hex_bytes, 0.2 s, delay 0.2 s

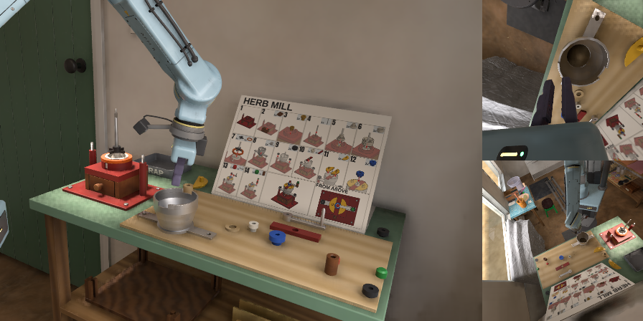R -113 287 765, -18 98 -2, -13 0 99, 14. Base. Camera 429, 2 30 95, 100 -7 0

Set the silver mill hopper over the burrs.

8007FD807800800800CFE800800800
